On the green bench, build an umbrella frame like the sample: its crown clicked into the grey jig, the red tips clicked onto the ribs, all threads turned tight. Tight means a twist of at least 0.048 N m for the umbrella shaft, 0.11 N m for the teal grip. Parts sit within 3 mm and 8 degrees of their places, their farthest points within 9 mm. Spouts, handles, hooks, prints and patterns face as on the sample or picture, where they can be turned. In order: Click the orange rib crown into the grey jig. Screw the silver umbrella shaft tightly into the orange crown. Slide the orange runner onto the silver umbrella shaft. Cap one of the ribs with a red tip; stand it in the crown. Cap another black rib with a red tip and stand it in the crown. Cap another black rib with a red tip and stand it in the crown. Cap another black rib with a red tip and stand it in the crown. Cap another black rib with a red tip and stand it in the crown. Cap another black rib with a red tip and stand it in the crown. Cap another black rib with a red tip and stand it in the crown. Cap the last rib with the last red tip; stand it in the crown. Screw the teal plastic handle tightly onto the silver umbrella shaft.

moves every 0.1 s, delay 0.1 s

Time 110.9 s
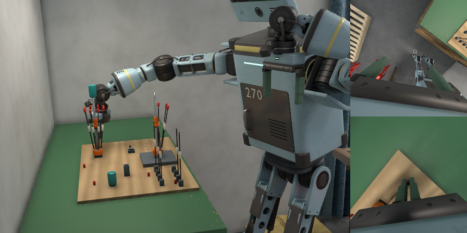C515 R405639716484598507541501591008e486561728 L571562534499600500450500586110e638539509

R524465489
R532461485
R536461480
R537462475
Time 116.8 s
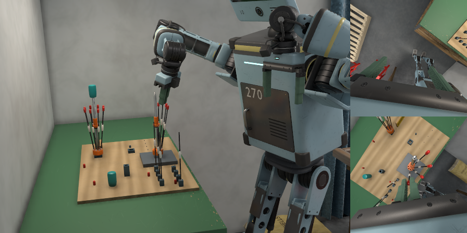C515 R483589649475594522553494585008e488524712 L572562534499600500450500586110e639539509

hold
hold
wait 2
R500502500
R500504500
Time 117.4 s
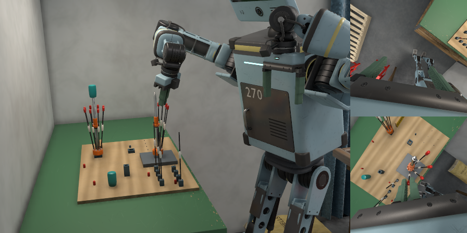C515 R483589649475594523553493585008e488525712 L572562534499600500450500586110e639539509

R499505501
R499506501
R499506501
R500506500
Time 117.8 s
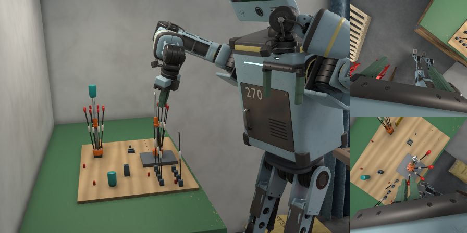C515 R483591650475594523553493585008e488525712 L572562534499600500450500586110e639539509

R500505500
R500505501
R499506501
R499506501
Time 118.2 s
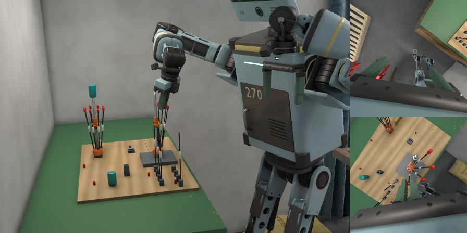C515 R483593650475594523553493585008e488527712 L572562534499600500450500586110e639539509

R499504501
hold
hold
R500501500
R500503500
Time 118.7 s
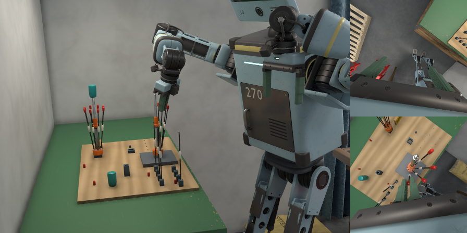C515 R482595650475594523553493585008e487527712 L572562534499600500450500586110e639539509

R500504501
R500500500
hold
hold
hold
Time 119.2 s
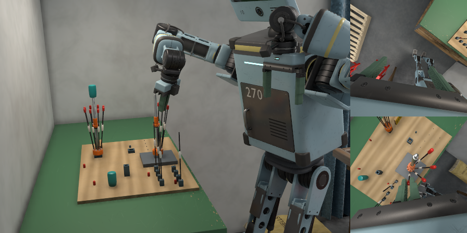C515 R482595650475594523553493585008e487528712 L572562534499600500450500586110e639539509

hold
hold
R500500500500501500513
hold
hold
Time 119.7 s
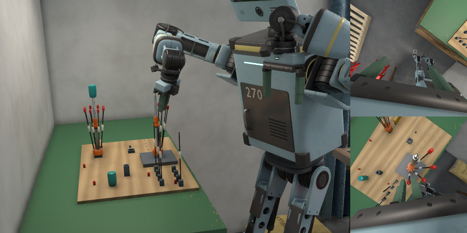C515 R482595650476594523554493584021e487528712 L572562534499600500450500586110e639539509

hold
R501496499
R503488497
R504482497
R503479498
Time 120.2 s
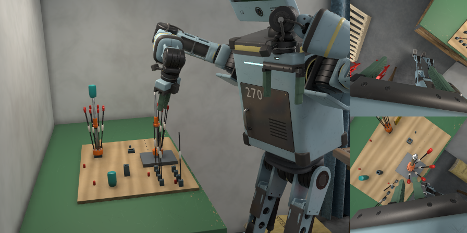C515 R483592649476594523554493584021e488526712 L572562534499600500450500586110e639539509

R500472499
R498463501
R498457502e510482504
R498456503e510482505
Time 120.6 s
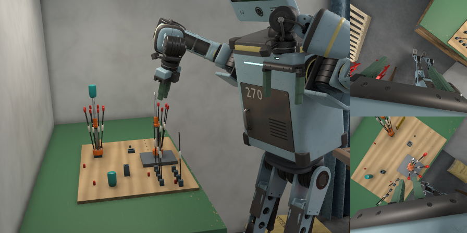C515 R483580649476594523553494584021e490522713 L572562534499600500450500586110e639539509

R498463502e511481503
R498476502501500499500e510483501
R499484501e508487501
R500495500e503495500
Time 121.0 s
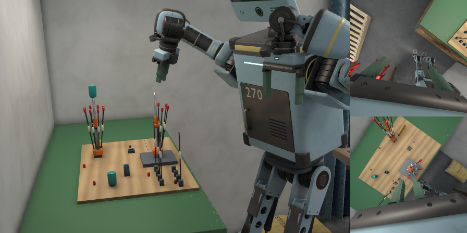C515 R483564650476594523553493584021e495514714 L572562534499600500450500586110e639539509

Re501498500
hold
hold
B503501505
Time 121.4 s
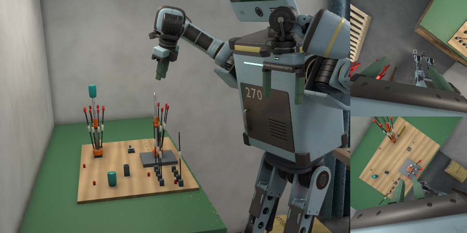C515 R483563650476594523553493584021e495512714 L572562534499600500450500586110e638539509

B513504519
B525509537
B533512550
B535513552
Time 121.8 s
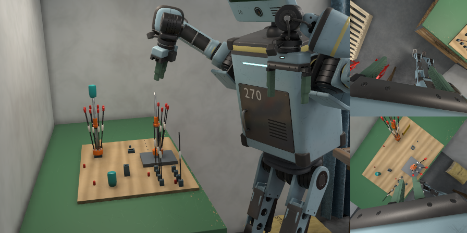C515 R478563637474594521547493588021e483512697 L576562527499600499443500582110e646539506

B529510544
B518506527
hold
hold
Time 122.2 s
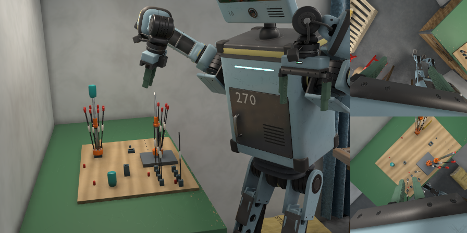C515 R472563612473594519537492593021e473512678 L581563514499600500435499576110e652539504

hold
hold
hold
hold
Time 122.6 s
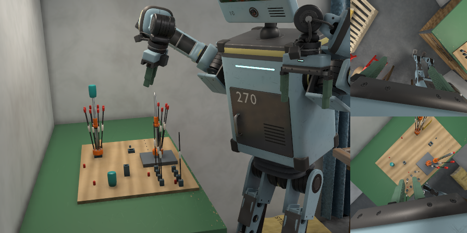C515 R473563615472594518537493593021e474512680 L582562516499600499435500576110e652539504

hold
hold
R498511501498507500500
R495523500496515499500
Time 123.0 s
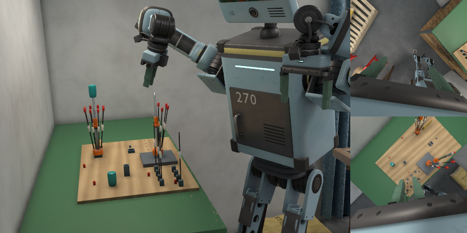C515 R473563614472594518537493593021e474512679 L582562516499600500435500576110e652539504

R493536501493526498500
R492544503491536498500
R491549504492541498500e490520503
R491550504493544497500e491519504
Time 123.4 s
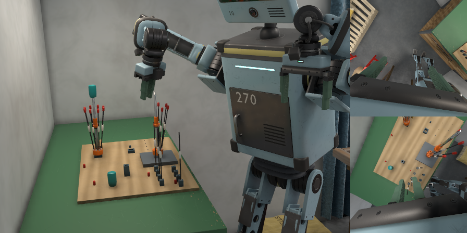C515 R470577615482597518568499573021e470519681 L581562516499600500435500576110e652539504

R492548503494546497500e492518504
R494548504496546497500
R494545503498546498500
R495546503500546497500
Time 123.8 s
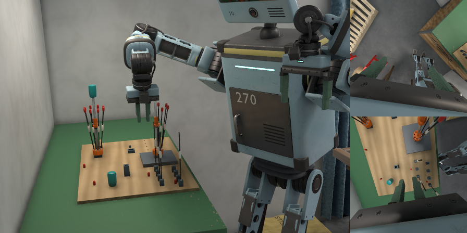C515 R466601616501599517600498506021e465530681 L581562516499600500435500576110e652539504

R496546502502546497500e491530499
R498547502504545497500
R501549501506544497500
R503549499507542497500e494532493
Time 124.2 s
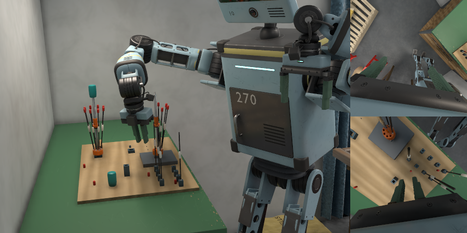C515 R465622617517597515580495441021e462542680 L581562516499600500435500576110e652539504

R504543498506535497500e496531494
R504535500505526498500
R504524500503514499500
R505519502
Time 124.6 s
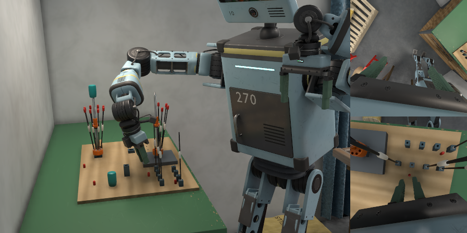C515 R466638617528595513547498412021e461551678 L581562516499600499435500576110e652539504

R503509501
R501503500500500500500 L500500500
hold
hold
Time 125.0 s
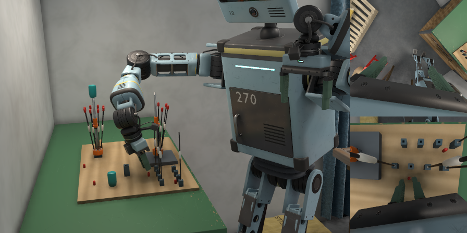C515 R467643617529595513543499410021e461554677 L581562516499600500435500576110e652539504

hold
R501503500
R502508501499500500500
R503512502
R504513502
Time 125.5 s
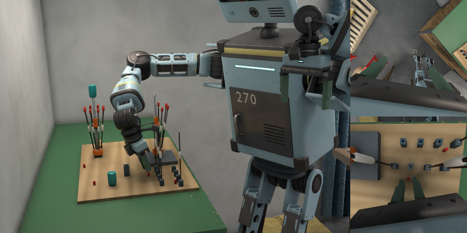C515 R467644617529595513543499410021e461555677 L581562516499600500435500576110e652539504

R504511501
R502507501
hold
R501501500
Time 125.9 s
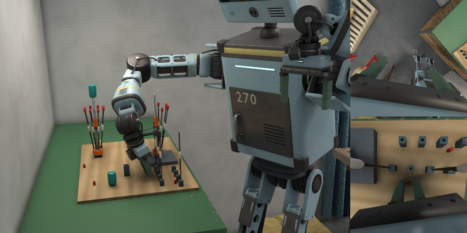C515 R469649618529595513543499410021e460557676 L581562516499600500435500576110e652539504

hold
R500500500
R500500500500500500479
hold
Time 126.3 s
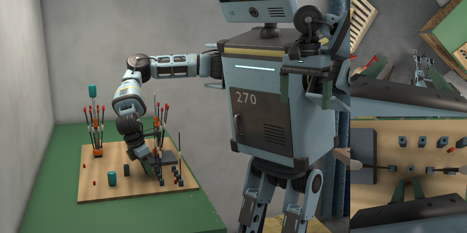C515 R469649618529595513543499410021e460557676 L581562516499600500435500576110e652539504

R500500500
hold
R499499500
R497492499
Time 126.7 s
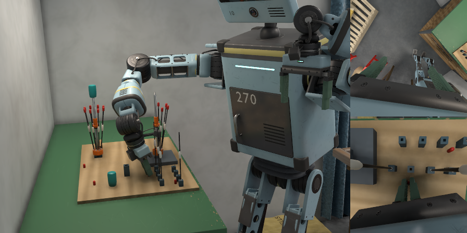C515 R469649618529595513543499410008e460557676 L581562516499600500435500576110e652539504

R495482497500499500500
R495472497500495501500
R496463496500490501500
R497452495500485501500e502475499
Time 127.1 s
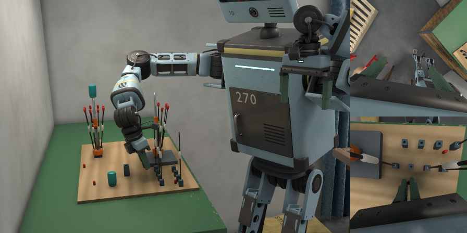C515 R467638617527595514550499413008e461552677 L581562516499600500435500576110e652539504

R498444494500481501500e503471497
R501441493500478500500e504471495
R505441492501476500500
R514445490501476500500
